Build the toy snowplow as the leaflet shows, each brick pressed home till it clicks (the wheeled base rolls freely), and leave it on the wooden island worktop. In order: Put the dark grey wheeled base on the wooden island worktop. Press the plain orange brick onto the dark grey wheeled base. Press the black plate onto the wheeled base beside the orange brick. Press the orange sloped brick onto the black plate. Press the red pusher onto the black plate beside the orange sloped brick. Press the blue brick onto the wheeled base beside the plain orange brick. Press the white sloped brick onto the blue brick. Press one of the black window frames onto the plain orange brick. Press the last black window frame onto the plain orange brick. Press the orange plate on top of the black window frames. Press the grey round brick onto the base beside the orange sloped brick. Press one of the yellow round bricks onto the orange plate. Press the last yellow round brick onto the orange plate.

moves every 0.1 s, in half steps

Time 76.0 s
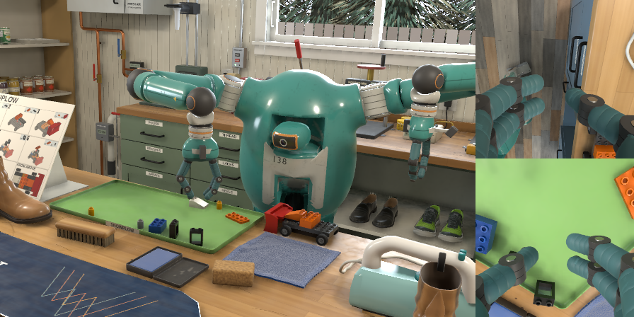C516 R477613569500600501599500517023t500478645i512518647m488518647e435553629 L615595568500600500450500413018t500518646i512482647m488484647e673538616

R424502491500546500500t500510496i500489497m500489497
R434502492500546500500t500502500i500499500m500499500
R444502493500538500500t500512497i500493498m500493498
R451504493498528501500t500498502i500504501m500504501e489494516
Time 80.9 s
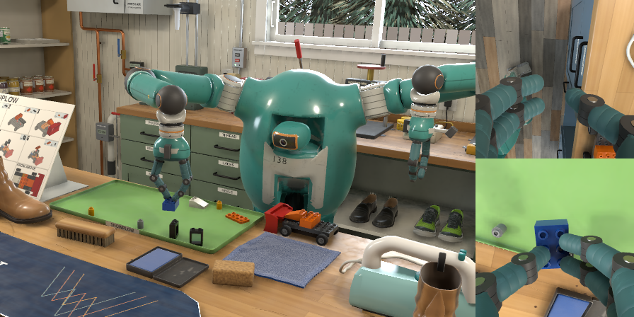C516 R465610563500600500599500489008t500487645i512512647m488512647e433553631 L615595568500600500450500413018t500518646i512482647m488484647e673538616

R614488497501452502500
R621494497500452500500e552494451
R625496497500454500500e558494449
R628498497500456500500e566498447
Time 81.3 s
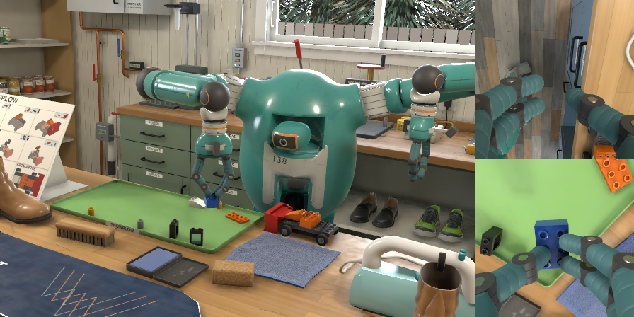C516 R492608562499600500597501525008t500487645i512512647m488512647e445551620 L615595568500600500450500413018t500518646i512482647m488484647e673538616

R628502497500458500500e573504447
R627498496499458498500e581502452
R625498497499458498500e588502456
R624500498500458500500e593502460
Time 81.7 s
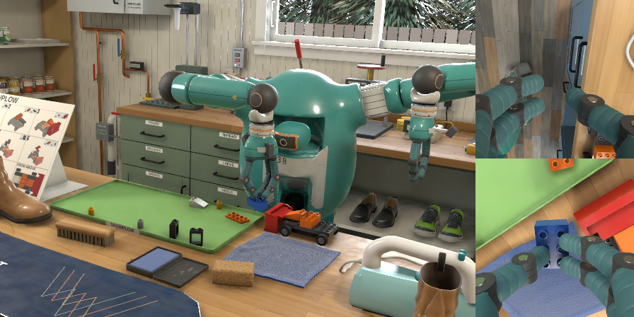C516 R520608561499600500584501555008t500487645i512512647m488512647e463552609 L615595568500600500450500413018t500518646i512482647m488484647e673538616

R625500497500456500500e598502464
R618502496499450498500e598504472
R607500497499448498500
R593502498499462498500
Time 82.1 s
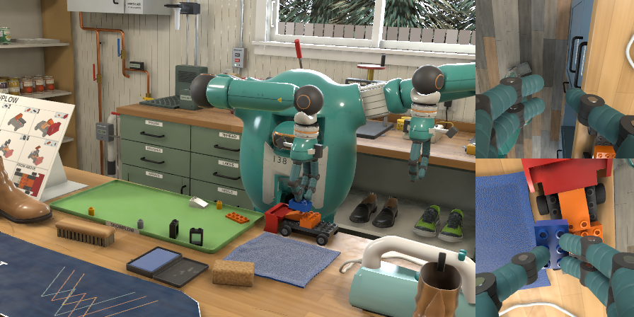C516 R547608560499600500558501582008t500487645i512512647m488512647e485553603 L615595568500600500450500413018t500518646i512482647m488484647e673538616

R580510499499482498500
R557512497
R532514499
R512510500500500500500
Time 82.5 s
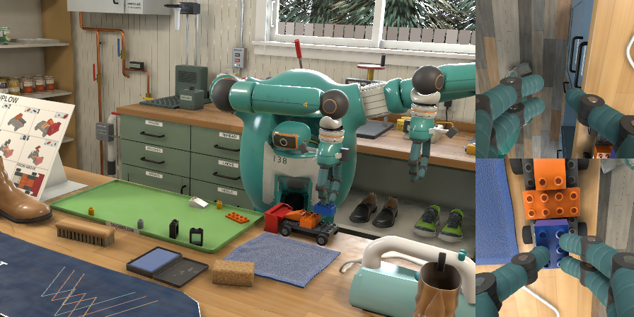C516 R560611560500600499551501586008t500487645i512512647m488512647e497555602 L615596568500600500450500413018t500518646i512482647m488484647e673538616

hold
R500500500
hold
R500502500
R500510500499498498500
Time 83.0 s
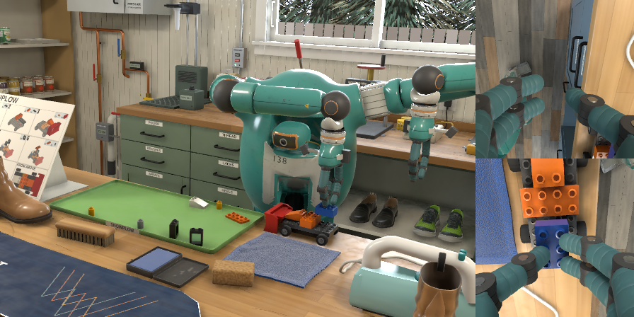C516 R560611560499600499551501586008t500487645i512512647m488512647e497555602 L615595568500600500450500413018t500518646i512482647m488484647e673538616

R502518499
R500526500499498498500
R500530500
R500522500
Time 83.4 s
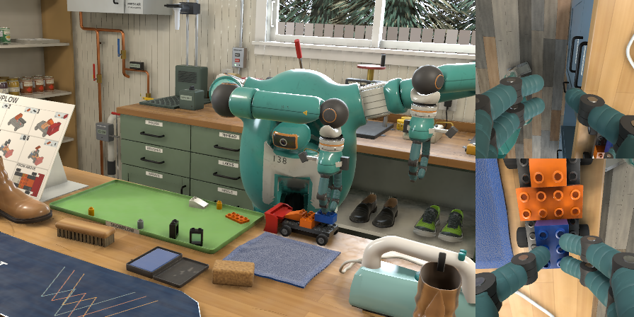C516 R560616560501600499549501587008t500487645i512512647m488512647e496558601 L615595568500600500450500413018t500518646i512482647m488484647e673538616

R500514500
R500506500
hold
hold
R500502500
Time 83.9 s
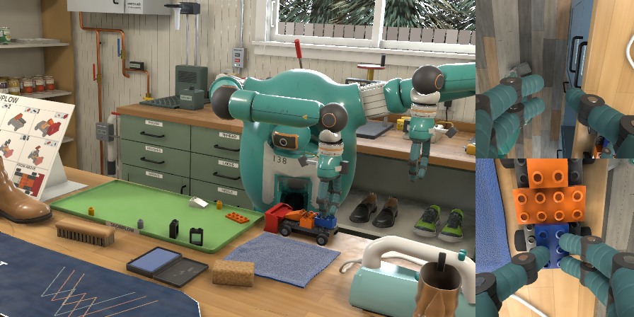C516 R560618560501600499549501587008t500487645i512512647m488512647e496559601 L615595568500600500450500413018t500518646i512482647m488484647e673538616

R500504500
R500504500501500502500
hold
R500502500
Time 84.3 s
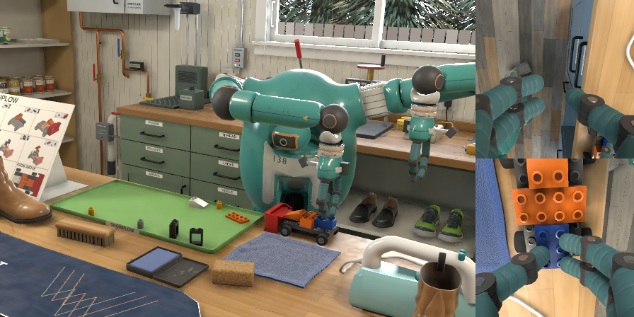C516 R560619560500600499549501587008t500487645i512512647m488512647e497560601 L615595568500600500450500413018t500518646i512482647m488484647e673538616

R500504500
R500508500
R500512500
R500516500
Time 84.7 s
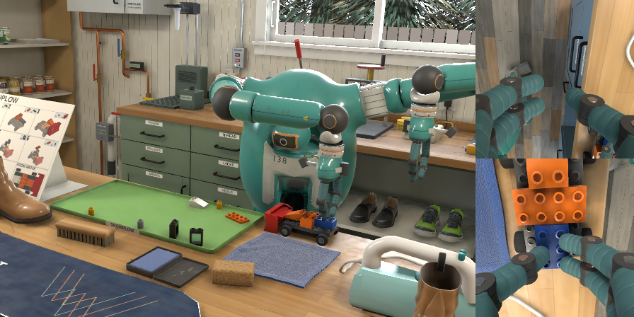C516 R560619560500600499549501587008t500487645i512512647m488512647e497560601 L615595568500600500450500413018t500518646i512482647m488484647e673538616

R500520500
R498520501e499504498
R498522501
hold
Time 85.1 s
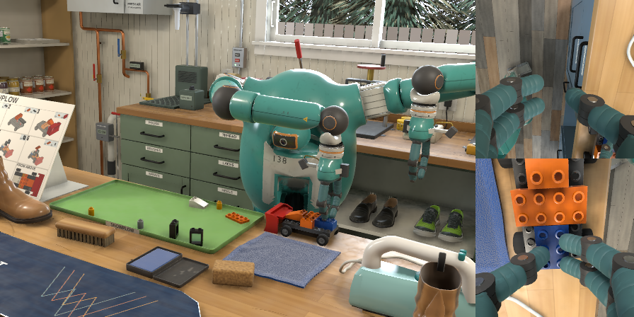C516 R560620560500600498549501587008t500487645i512512647m488512647e497560601 L615596568500600500450500413018t500518646i512482647m488484647e673538616

hold
R500512500i500488495
R500504500t500510496i500492497m500492497
R500502500t500502499i500499499m500499499
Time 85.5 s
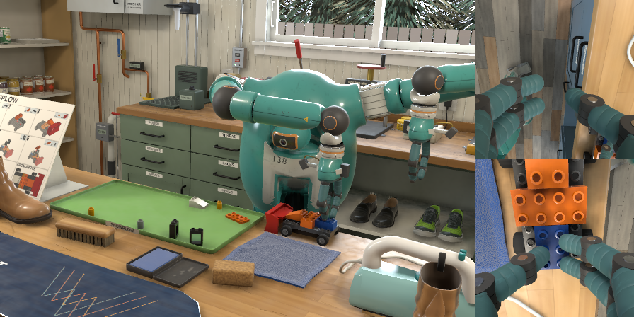C516 R560620560500600499549501587008t500487645i512512647m488512647e497560601 L615596568500600500450500413018t500518646i512482647m488484647e673538616

Rt500496501i500504500m500505500
Rt500495501i500505500
R500500500t500494501i500506500m500506500
R500490500t500494501i500503500m500503500
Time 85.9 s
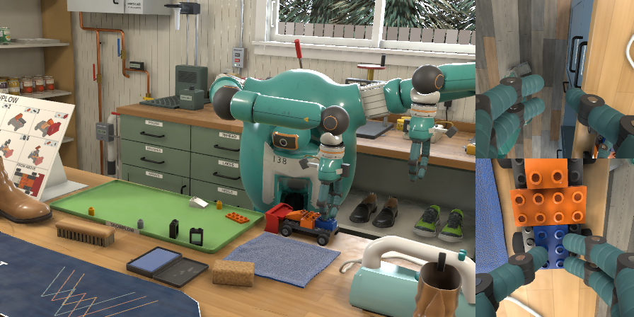C516 R560620560500600499549501587015t500484645i512516646m488516647e497560601 L615595568500600500450500413018t500518646i512482647m488484647e673538616

R494478502t500492501i500503500m500503500
R469470515t500489500i500510500m500510500
R447472529500504500500t500492500m500509500
R447482529500524500500
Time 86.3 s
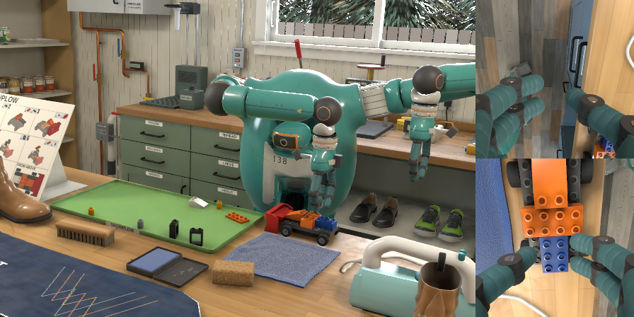C516 R554614563500600499550501586033t500474646i512523646m488523647e489557601 L615595568500600500450500413018t500518646i512482647m488484647e673538616

R460492523500546500500e455484507
R468498517501558502500i500501500
R470498516499564503500
R463502521499566503500
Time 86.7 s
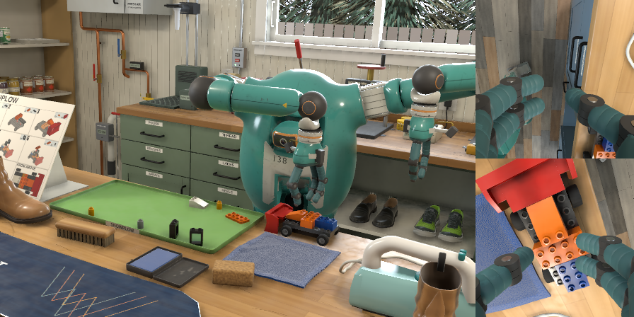C516 R546613568499600498581502559037t500472646i512527646m488526647e480554603 L615595568500600500450500413018t500518646i512482647m488484647e673538616

R456500523499566503500
R446500527502566503500
R441502530502566503500e445486518
R439502534500566504500
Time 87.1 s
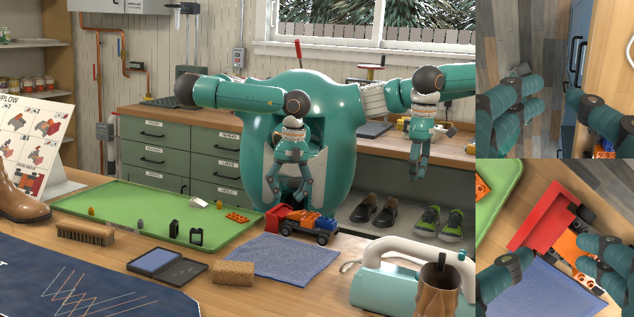C516 R535613574496600499599504513037t500472646i512527646m488526647e469552606 L615595568500600500450500413018t500518646i512482647m488484647e673538616

R440500533499564503500
R438500532501564502500
R438502532504564502500
R440502533504566502500
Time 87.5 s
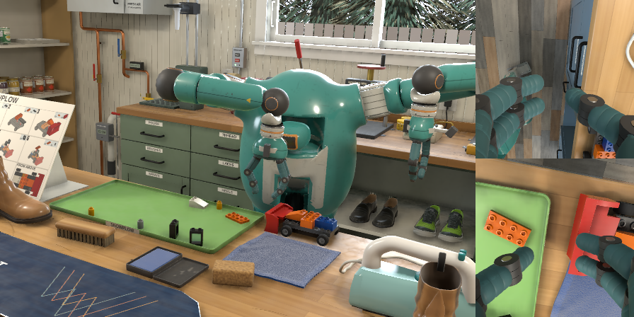C516 R521613581495600502593506465037t500472646i512527646m488526647e457550612 L614595568500600500450500413018t500518646i512482647m488484647e673538616

R440502533502566503500e449486535
R439502531502564503500
R438500532504566502500
R436502533504566502500
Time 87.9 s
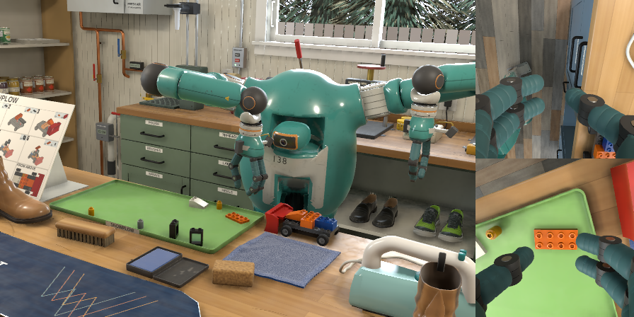C516 R508613588495600506564508424037t500472646i512527646m488526647e445548621 L615595568500600500450500413018t500518646i512482647m488484647e673538616

R439502531504564502500
R444500531504564502500
R449500527503564501500
R456502523503566501500e465488546
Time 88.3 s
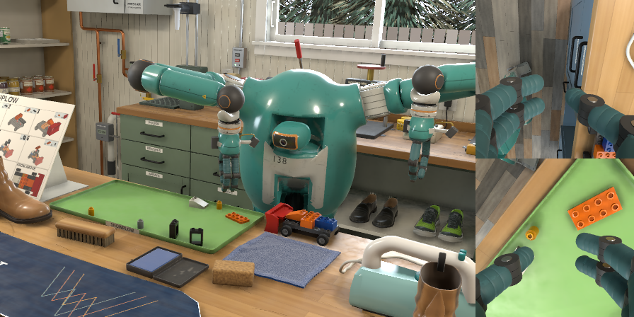C516 R495613595498600509520510403037t500472646i512527646m488526647e434547631 L615595568500600500450500413018t500518646i512482647m488484647e673538616

R462502519503564501500
R469500515503564501500
R472500515503560501500
R461504520503540501500
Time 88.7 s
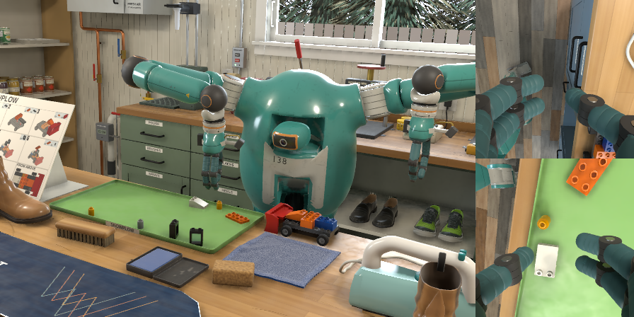C516 R488614599503599511472511405037t500472646i512527646m488526647e428546640 L615595568500600500450500413018t500518646i512482647m488484647e673538616

R449506527502520499500
R456508523500508500500
R472508515
R488506507
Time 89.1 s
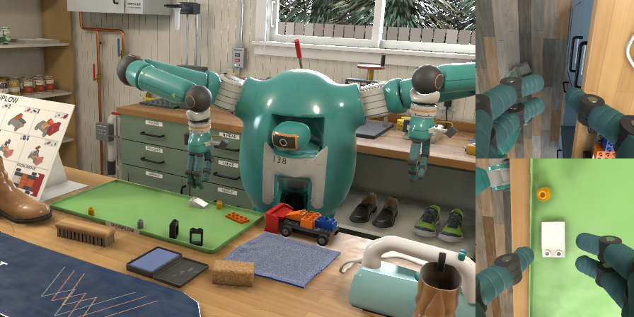C516 R479615604505599511463512408037t500472646i512527646m488526647e423546649 L614595568500600500450500413018t500518646i512482647m488484647e673538616

R497502502
hold
hold
R495510503
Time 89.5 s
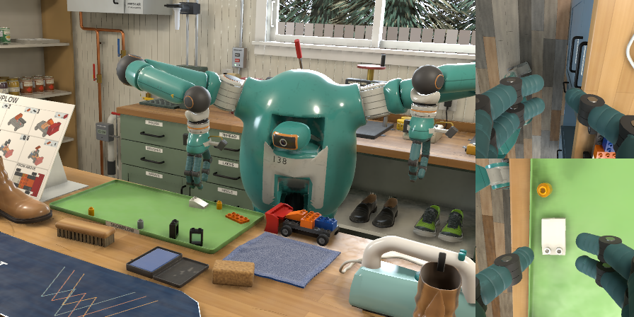C516 R478616604504599511464512408037t500472646i512527646m488526647e423546650 L615595568500600500450500413018t500518646i512482647m488484647e673538616

R491520508
R487536513
R486548516
R489552512
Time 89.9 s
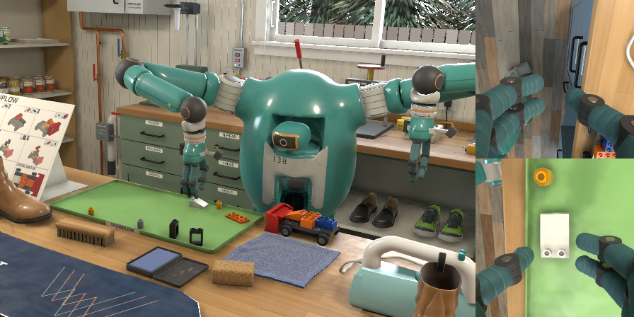C516 R475625607504599511464512408037t500472646i512527646m488526647e421549652 L615595568500600500450500413018t500518646i512482647m488484647e673538616

R495544503e500510496
R500532500
R502520499
R500510500
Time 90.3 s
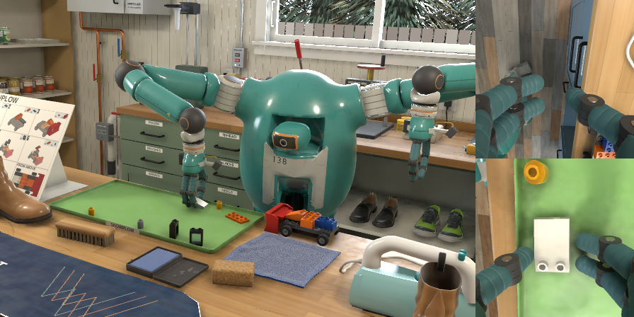C516 R475631607504599511464512408037t500472646i512527646m488526647e421551651 L615595568500600500450500413018t500518646i512482647m488484647e673538616

hold
hold
Rt500505500i500496500m500496500
Rt500506500i500495500m500495500
Rm500495500
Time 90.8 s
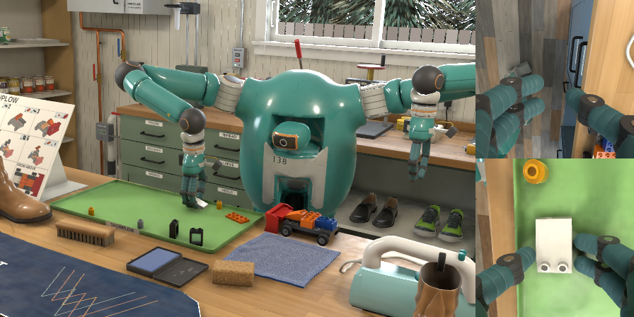C516 R475631607504599511464512408031t500476646i512524646m488524647e421551651 L615595568500600500450500413018t500518646i512482647m488484647e673538616

Rt500506500i500495500m500495500
Rt500506498i500496499m500496499
Rt500517493i500488496m500488496
Rt500526487i500481492m500480492
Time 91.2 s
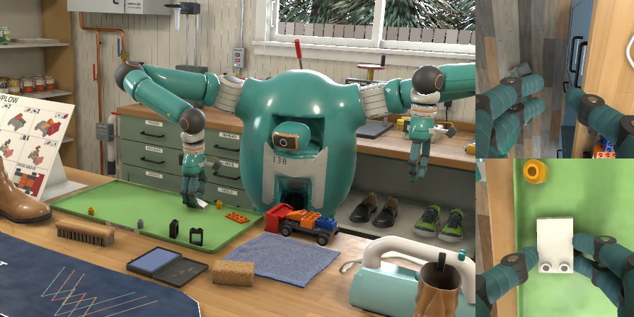C516 R475631607504599511464512408027t500479645i512523647m488523647e421551651 L615595568500600500450500413018t500518646i512482647m488484647e673538616

Rt500528486i500478491m500477491
Ri500477492m500476491
hold
Rt500526488
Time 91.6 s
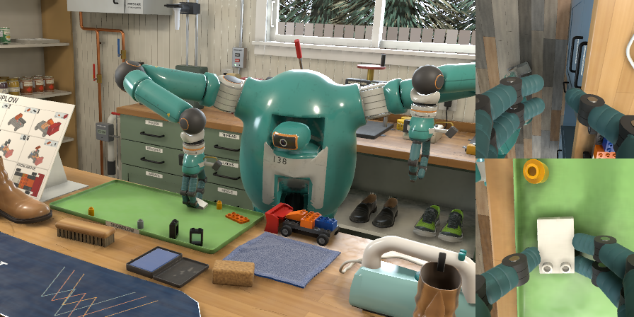C516 R475631607504599511464512408025t500480645i512522646m488522647e421551651 L615595568500600500450500413018t500518646i512482647m488484647e673538616

Ri500477491
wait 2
R500488500
R502474499
R510452494
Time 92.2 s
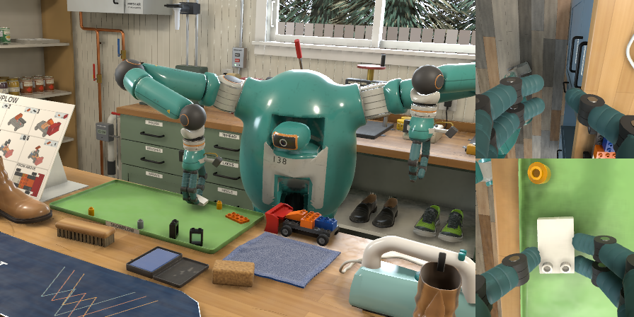C516 R475627607504599511464512408025t500480645i512522646m488522647e421550652 L614595568500600500450500413018t500518646i512482647m488484647e673538616

R526434486
R555436468500502500500
R583452452500504500500
R600472444498506501500e561490405
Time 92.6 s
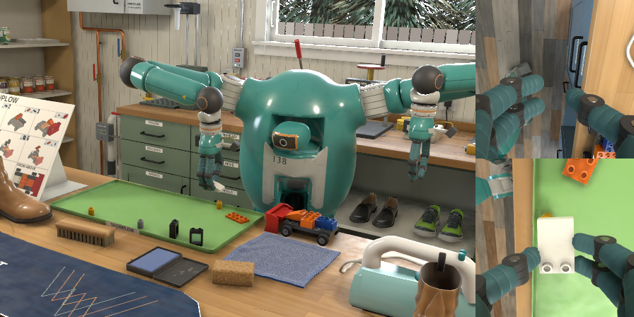C516 R490615599504599511462511408025t500480645i512522646m488522647e427546642 L615595568500600500450500413018t500518646i512482647m488484647e673538616

R605486441498506501500e572494405
R606494440497506499500e580500409
R608496439497506499500
R606498440498506501500
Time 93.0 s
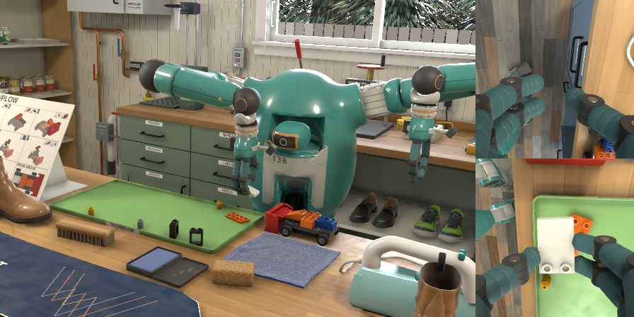C516 R513613586504599509457510410025t500480645i512522646m488522647e445546621 L615596568500600500450500413018t500518646i512482647m488484647e673538616

R606496440497506499500
R609496441497504499500
R609498441497504499500
R606498440496506500500e612502460
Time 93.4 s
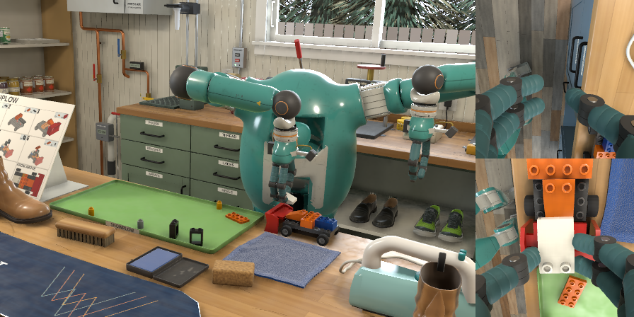C516 R537613572504600508454509412025t500480645i512522646m488522647e468548607 L615595568500600500450500413018t500518646i512482647m488484647e673538616

R605498441496508500500e615502468
R593502449e607508478
R575510458497502499500
R547508470497502499500
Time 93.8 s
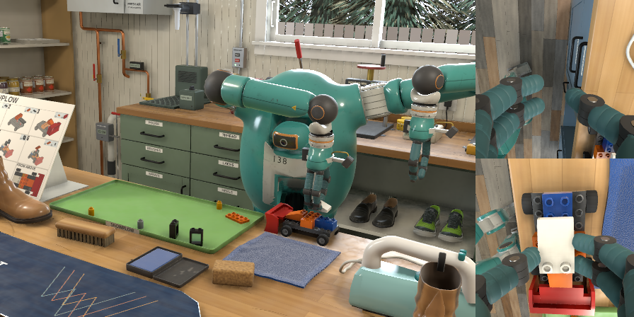C516 R556613562504600506451507413025t500480645i512522646m488522647e491550602 L615595568500600500450500413018t500518646i512482647m488484647e673538616

R527512483
R510510494
hold
R500500500
hold
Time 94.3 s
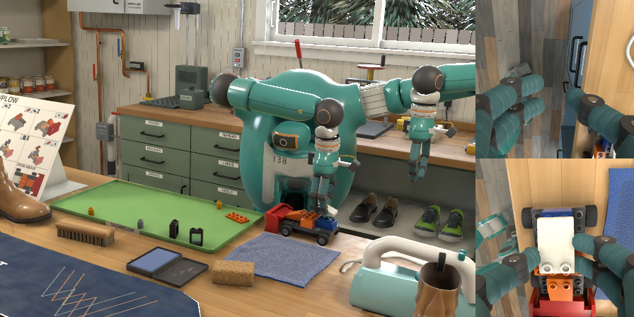C516 R558615560504600506451507413025t500480645i512522646m488522647e496552602 L615595568500600500450500413018t500518646i512482647m488484647e673538616

R500500500
R500506500497500502500
R500512500495500503500
R503514501
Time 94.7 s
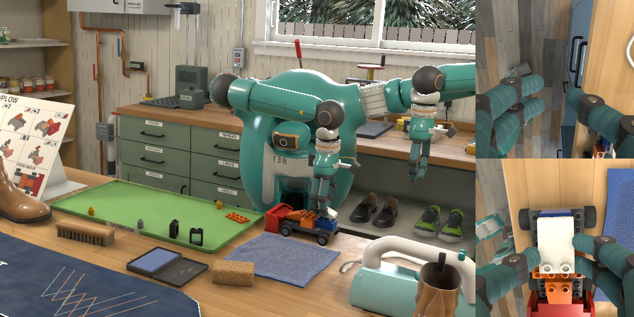C516 R558616560502600503451504413025t500480645i512522646m488522647e496552602 L615595568500600500450500413018t500518646i512482647m488484647e673538616

R503512501
R500508500
Rt500525489i500476491m500476490
hold
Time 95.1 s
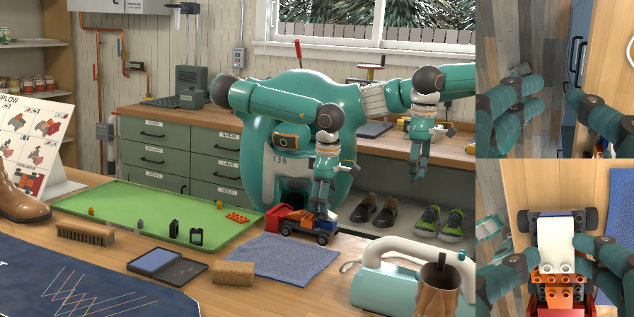C516 R559618560502600503451504413025t500480645i512522646m488522647e496553602 L615595568500600500450500413018t500518646i512482647m488484647e673538616

hold
hold
R500502500498498501500
hold
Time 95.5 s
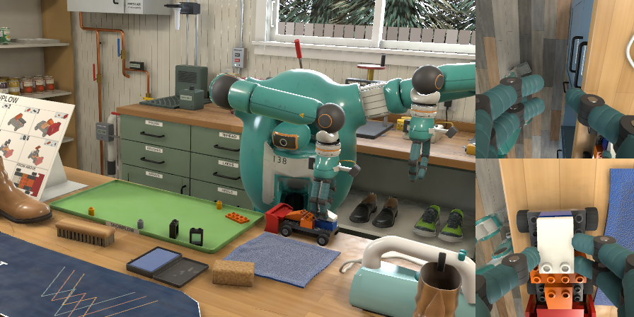C516 R558618560502600503451503413025t500480645i512522646m488522646e496553602 L615595568500600500450500413018t500518646i512482647m488484647e673538616

R500502500500500500500
R500504500
hold
R500506500
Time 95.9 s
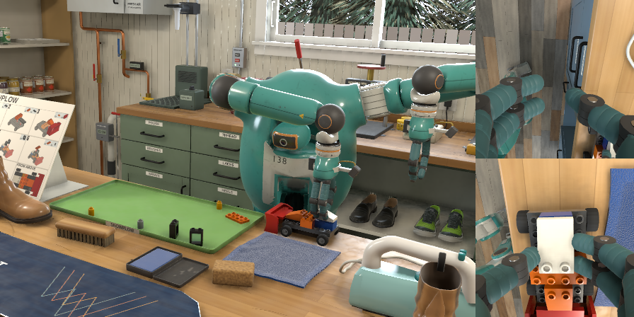C516 R559618560502600503451504413025t500480645i512522646m488522646e496553602 L615595568500600500450500413018t500518646i512482647m488484647e673538616

R500510500
R500514500
R498518501
R498520501
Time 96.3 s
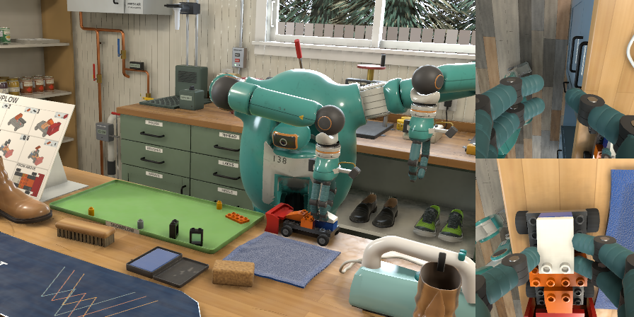C516 R559619560503600502451503413025t500480645i512522646m488522646e496554602 L615596568500600500450500413018t500518646i512482647m488484647e673538616

R498522501
hold
Rt500527487i500479492m500478492
hold
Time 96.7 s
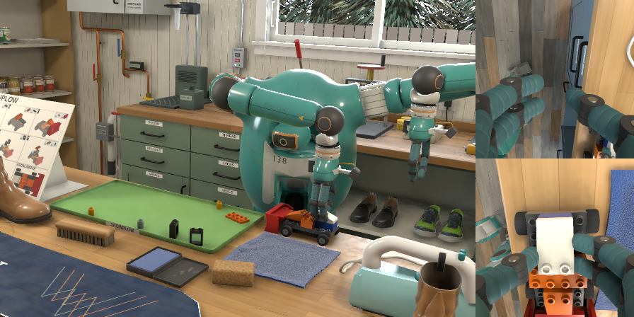C516 R559620560503600502451503413025t500479645i512522646m488522646e496554602 L615596568500600500450500413018t500518646i512482647m488484647e673538616

hold
hold
R498510501t500521492i500483495m500483495
R500502500t500507498i500494499m500494499
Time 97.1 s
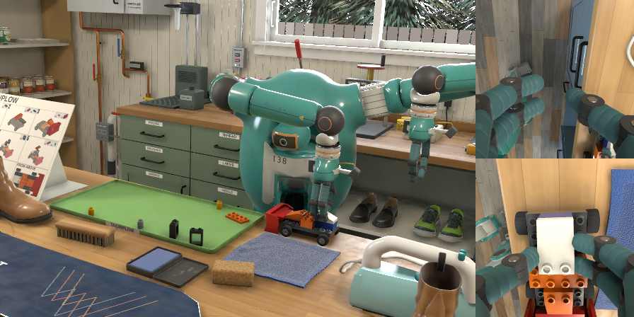C516 R559620560502600503451503413025t500479645i512522646m488522646e496554602 L615596568500600500450500413018t500518646i512482647m488484647e673538616

Rt500499500i500501500m500501500
R500502500t500498500i500502500m500502500 L500498500
Rt500497500i500503500m500503500
R500500500t500497500i500504500m500504500
